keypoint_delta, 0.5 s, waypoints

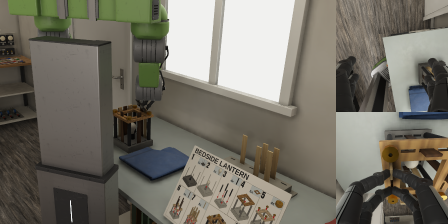R -114 608 1746, -19 97 18, -76 -3 -65, 1, tips 18 -9 146, 18 8 147, -18 5 145, -18 -5 145. L -537 485 1742, 1 100 0, 85 0 52, 126, tips 18 74 147, 18 -74 147, -18 -74 147, -18 74 147. Base. Camera 826, 1 34 94, 100 -4 0

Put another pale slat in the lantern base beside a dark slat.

R499501501509501505493501492t500495499i500506499m500506500r500494500 L501500500498501500497500501 B500500500
